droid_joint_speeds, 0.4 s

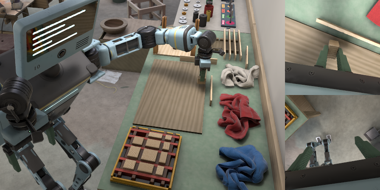R joints 22 137 43 106 139 -93 42, 414 -278 272, 0 0 -100, 0 -100 0, 110. L joints 130 77 -83 73 88 -100 30, 491 622 58, 1 0 -100, 56 -83 1, 23. Torso joints 262. Base. Camera 999 -546 930, -47 62 -62, 80 60 -1

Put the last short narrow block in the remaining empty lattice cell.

[0.00, 0.00, 0.00, 0.00, 0.00, 0.00, 0.00, 0.00, 0.15, -0.04, 0.19, 0.30, 0.04, -0.33, 0.30, 1.00, 0.000, 0.000, 0.000, 0.000]
